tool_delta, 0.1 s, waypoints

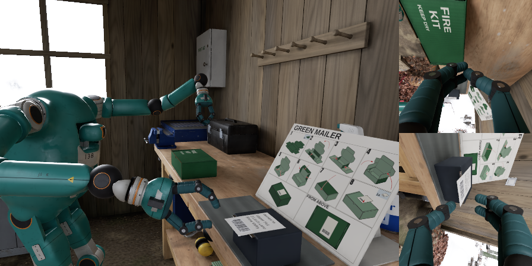R 23 262 530, 95 30 2, 30 -95 10, 33, tips 0 -26 146, 12 24 147, -12 24 147. L 36 146 1271, 13 89 -43, 96 0 29, 0, tips 0 5 143, 12 -4 146, -12 -3 146. Base. Camera 375, 0 16 99, 100 -1 0

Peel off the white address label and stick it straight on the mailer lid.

R501482526480500505501t500500500i500500500m500500500 L499500500501499502500t500500500i500500500m500500500 B500500500
